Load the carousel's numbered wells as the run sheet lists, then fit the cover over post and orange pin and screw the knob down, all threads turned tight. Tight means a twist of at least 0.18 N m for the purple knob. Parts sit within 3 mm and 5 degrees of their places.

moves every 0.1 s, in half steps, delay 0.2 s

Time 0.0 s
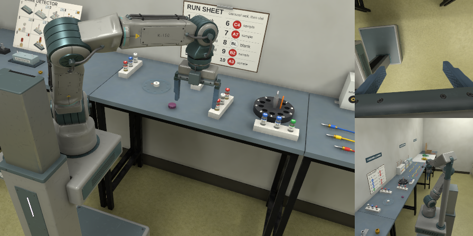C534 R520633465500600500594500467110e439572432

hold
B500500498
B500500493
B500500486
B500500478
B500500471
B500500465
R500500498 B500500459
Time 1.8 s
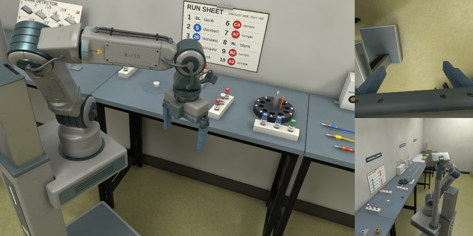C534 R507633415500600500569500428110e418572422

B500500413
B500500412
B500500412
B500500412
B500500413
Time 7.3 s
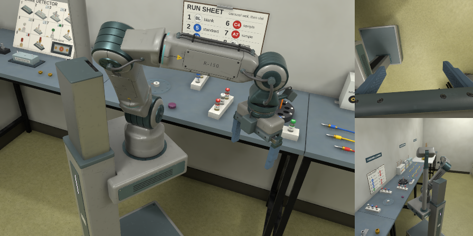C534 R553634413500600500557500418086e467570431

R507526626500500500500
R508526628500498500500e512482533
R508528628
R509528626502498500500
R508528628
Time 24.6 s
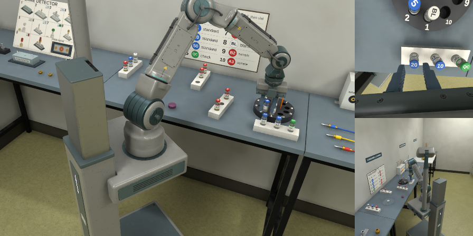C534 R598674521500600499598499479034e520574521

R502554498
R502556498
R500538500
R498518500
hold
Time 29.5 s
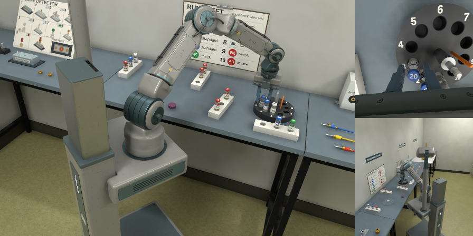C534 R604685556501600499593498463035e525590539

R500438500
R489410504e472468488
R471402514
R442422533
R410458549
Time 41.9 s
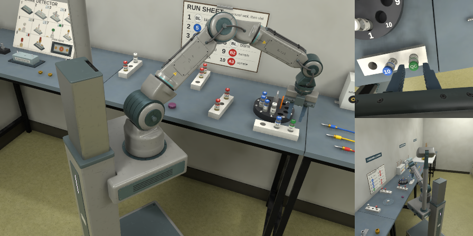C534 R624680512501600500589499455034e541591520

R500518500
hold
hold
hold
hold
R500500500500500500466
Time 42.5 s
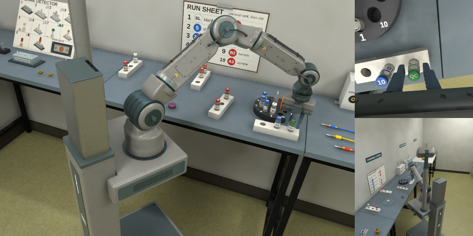C534 R624685512501600500589499455034e543592521

hold
hold
hold
R500492500
R500458500e490488500
R500416502e478476498
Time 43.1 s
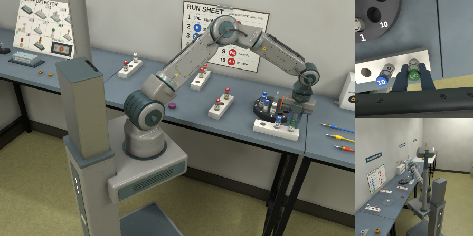C534 R624684512500600500589499455021e543592521

R496388522
R491384545
R487406581
R481436611
R479466631
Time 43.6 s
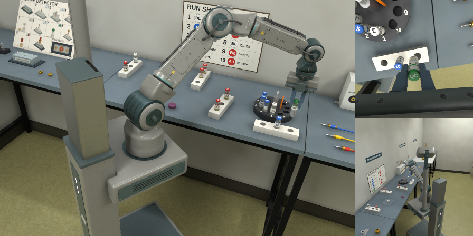C534 R623659521501600500589499455021e535585521

R479486634e488522551
R479498634e493532554
R479504634e498538551
R481508621e504538542
R486512599e505536534
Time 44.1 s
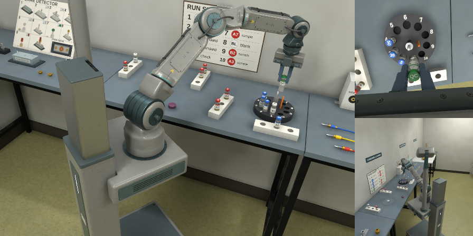C534 R617655557501600499589499455021e532592534

R491508555e504522521
R496504520
hold
hold
hold
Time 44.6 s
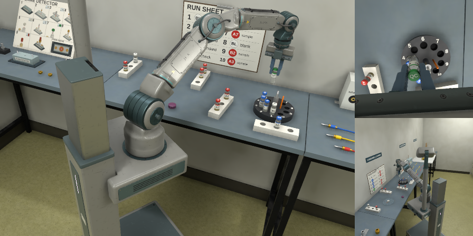C534 R615656570501600500589499455021e532597539

hold
hold
R500500498
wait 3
R500540498
R501578496
R500596498
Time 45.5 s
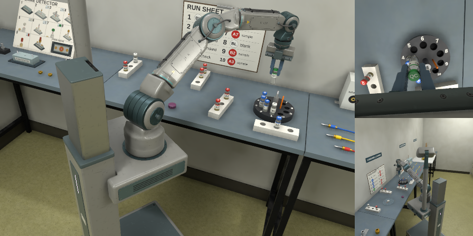C534 R615657570501600500589499455021e532597539

R500584500
R500570500
R500556500
R500542500
R500532500
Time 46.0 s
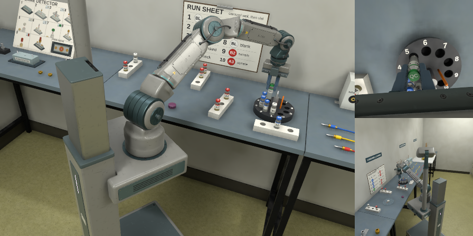C534 R615679569501600500590499455021e533602542

R500518500
hold
R500500500
hold
R500500500500500500514
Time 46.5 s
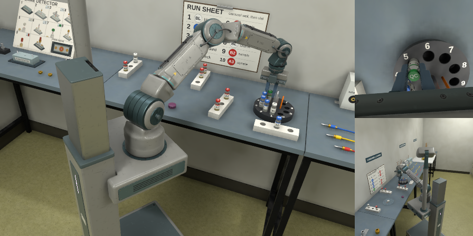C534 R615684569501600500590499455021e534603543

hold
hold
hold
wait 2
R500492500
R500458500e494490499
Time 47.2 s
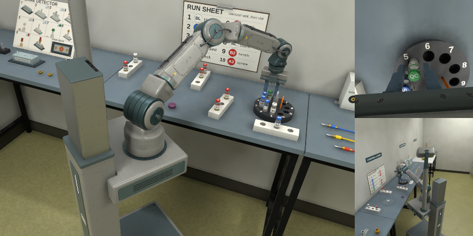C534 R615685569501600500589499455035e534603543

R498418500e489478492
R490392508e484468487
R475392521e478464489
R445430550502500498500e454462507
R415474578504500499500e432466523
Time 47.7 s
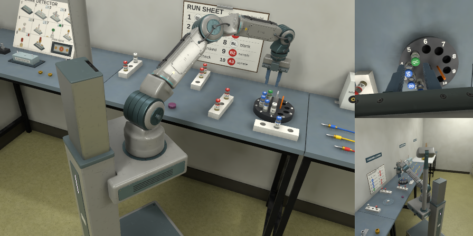C534 R613664571501600500589499455035e530597540

R399496594504500499500e425472529
R399500594504500499500e425478528
R400500590505500497500e430482524
R400500592505500497500e432488521
R398500591504500499500e436494522
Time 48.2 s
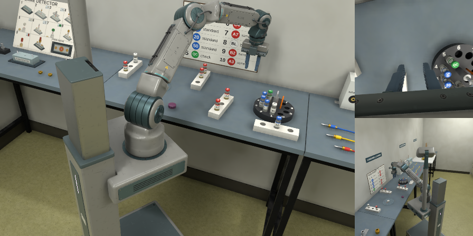C534 R588661594503600504589499455035e512589547

R400500592506500499500e440498522
R400502592506500499500e442504523
R400506590505500497500
R402518590505500497500
R407534585504500499500
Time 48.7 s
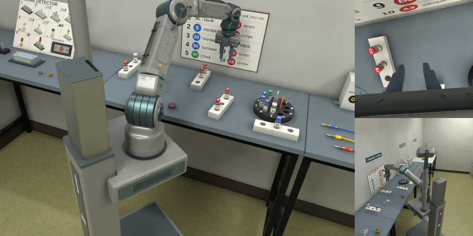C534 R561661619505599509589499455035e496590553

R430556563504500499500
R457570540504500499500
R480548518
hold
hold
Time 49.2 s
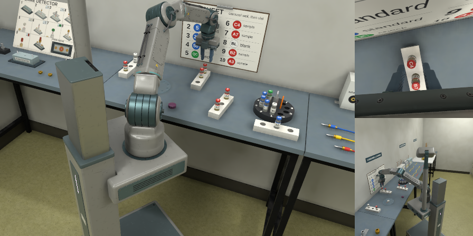C534 R545674633507599512589499455035e488596559

hold
R500528500
R498552500e495518513
R500554500e495520513
R500538500e498514510
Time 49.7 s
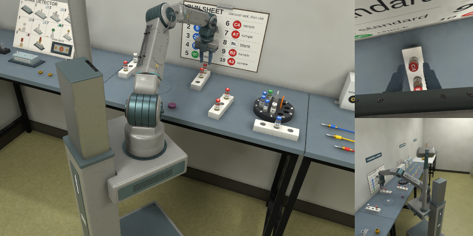C534 R545680633507599512589499455035e488597560

R500518498
hold
R500500500
hold
R500500500500500500465
hold
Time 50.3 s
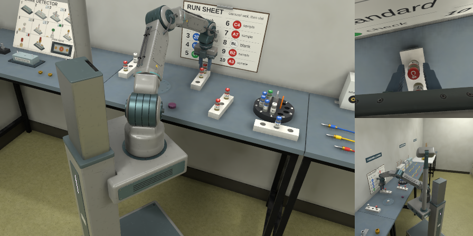C534 R545685633507599512589499455035e488599562

hold
hold
R500494498
R500458498
R503418496500502500500
R517388487500510500500
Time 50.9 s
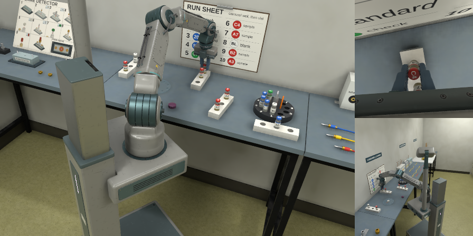C534 R545684633507599512589499455021e488598561

R537384471500518500500
R566404448500524500500e518468471
R586434430500524500500e528476473
R600464420500524500500e538482475
R605482415500524500500e545488479
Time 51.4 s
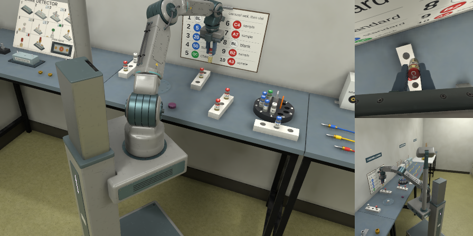C534 R555658625509599511582499443021e492589553

R607494414500524500500e549494481
R607498414500524500500e552500484
R607500414500524500500
R606500411500524500500
R606500413500524498500
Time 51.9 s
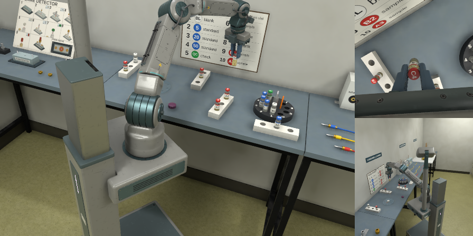C534 R583654603510599509568500426021e505588548

R607500414498524498500
R607502414498524500500e573530482
R606504413500524500500e576534479
R593508423500522500500e570534478
R576510436500518498500
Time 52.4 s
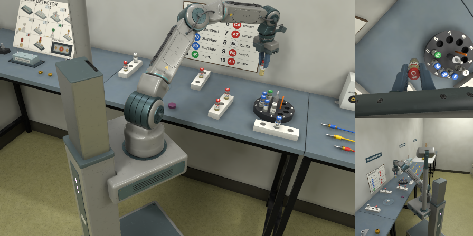C534 R614654578512599506548499412021e524594543

R544508464500510498500
R515504487
hold
R500500502500500500500
hold
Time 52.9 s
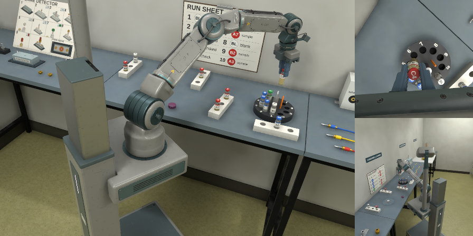C534 R624656569514599505540499408021e532598540

hold
hold
hold
R498540500
R498580500
R500598500
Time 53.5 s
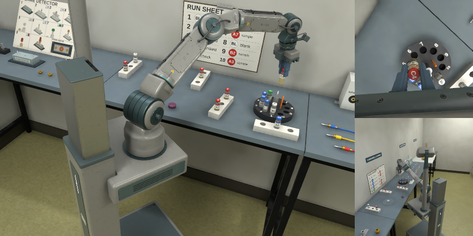C534 R624662569513599505540499408021e532598540

R500586500
R500570498e503526517
R500556500
R500544500
R500532500
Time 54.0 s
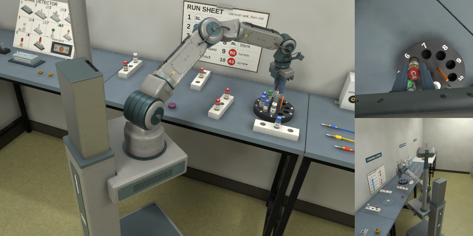C534 R624680569513599505540499408021e533604544

R500516500
R500504500
hold
hold
R500502500500500502514
hold
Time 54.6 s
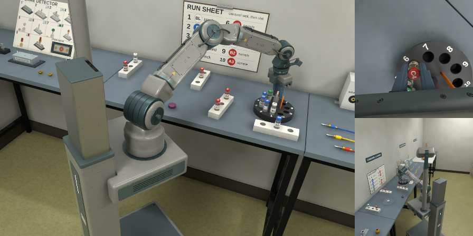C534 R624684569514599505540499408021e533606545

hold
hold
R500478498
R500442498
R493410496
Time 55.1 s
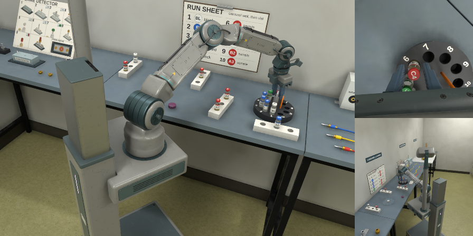C534 R624683569513599505540499408035e533605545

R479398494
R450418486
R412458472e411422498
R387488465
R379498463
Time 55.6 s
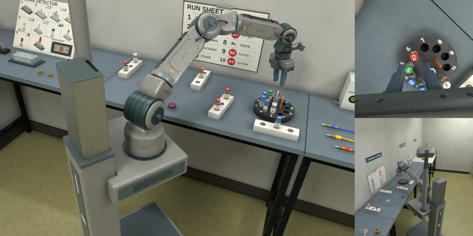C534 R617664566513599505540500408035e522590541

R380500459
R378502459
R377502461498502500500e404440450
R379502461e408446442
R379506461e418450430
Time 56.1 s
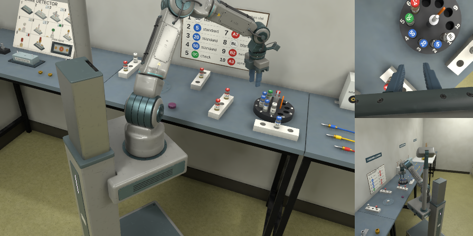C534 R585663556513599506540500408035e495571531

R381516461e432454423
R401536467e453470439
R429558477e479488475
R460554486e494500501
R485528495e499502506
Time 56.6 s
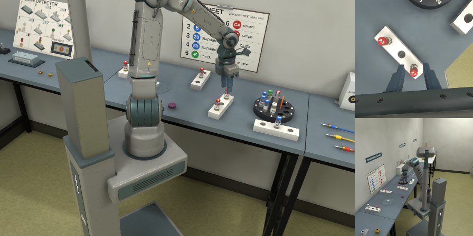C534 R555671546514599505540499408035e481561516

Re500502502
hold
hold
hold
R498526500
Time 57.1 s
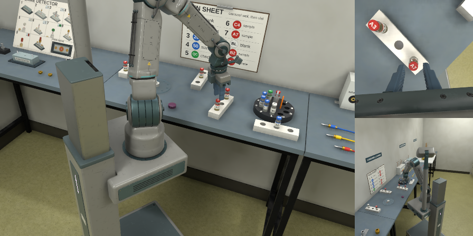C534 R553674546513599505539499408035e480562516

R498552500
R500554500
R500538500
R498518500
R500506500
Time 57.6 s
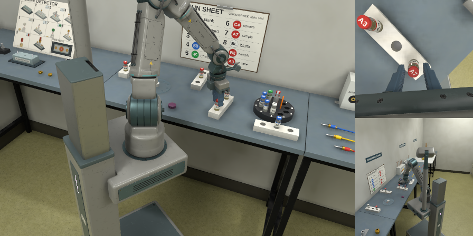C534 R552684545513599505539499408035e484565523

hold
hold
R500500500500498500465
hold
hold
hold
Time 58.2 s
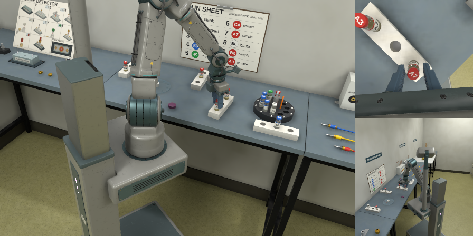C534 R552685546513599505540499408021e485565523

R500492500
R500460500
R502422500500502500500e468476455
R510394500500508500500e466474446
R527386506500514500500e478482457
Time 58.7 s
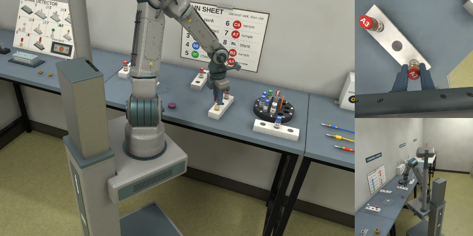C534 R553676546513599505540499408021e481562518

R563406513500520500500e502504509
R598432520500524500500
R621462529500526500500
R627482530500526500500
R629494526500526500500
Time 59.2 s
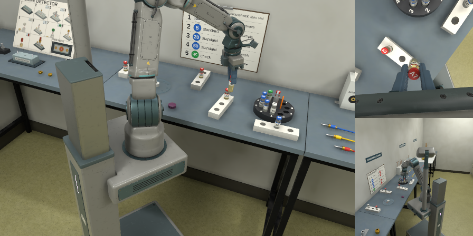C534 R571655550514599502522499403021e485565524

R629500528502526498500
R629502528502526498500e602576560
R629502528500526498500e609584547
R629504528500526498500e617588528
R627504526502526498500e623592509
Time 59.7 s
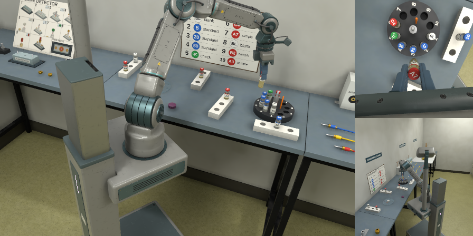C534 R609654558514599498496499400021e511584542

R614508523502522498500
R592512521500518498500
R553508513500512498500
R519502506502504498500
hold
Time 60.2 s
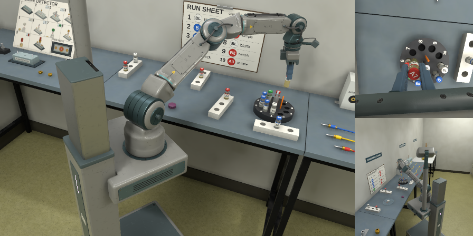C534 R631656563514599496480499402021e538606540

R498498500
hold
hold
R500540498
R500582498498500502500
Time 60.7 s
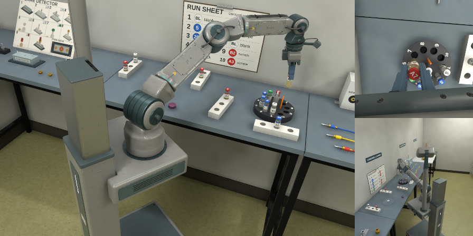C534 R631656563515599497480500402021e538605540

R500598500
R500586500
R500570500
R500556500e499522516
R500542500
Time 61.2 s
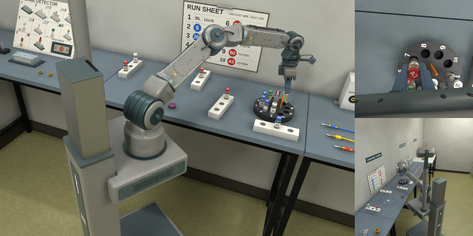C534 R631679563514599496480499402021e538611544

R500532500
R500516500
R500506500
hold
hold
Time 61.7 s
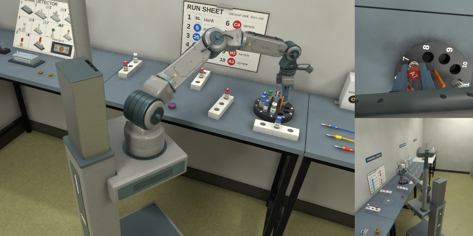C534 R631684563514599496480499402021e538614546

R500502500500500500514
hold
hold
hold
R500476500
R500436500
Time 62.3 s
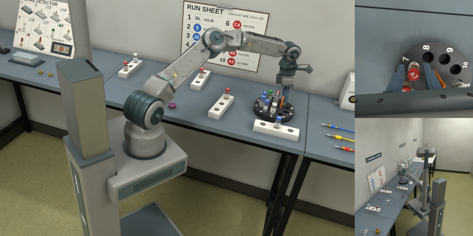C534 R631685563514599496480499402035e538614546

R487406505500496500500
R461400519500490500500
R431422537500484500500
R401458553500478500500e408442528
R385486562500476500500e393448533
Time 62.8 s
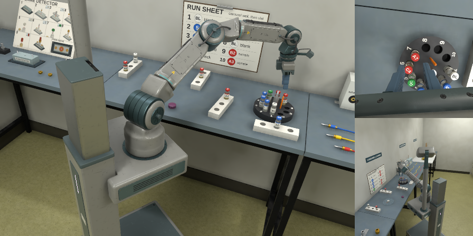C534 R624664567514599497487499401035e530602545

R378498565500476500500e395454525
R379500563500476500500e401456514
R379500563500476502500e407462507
R378500565500476502500e409466504
R378500565500476500500e414472499
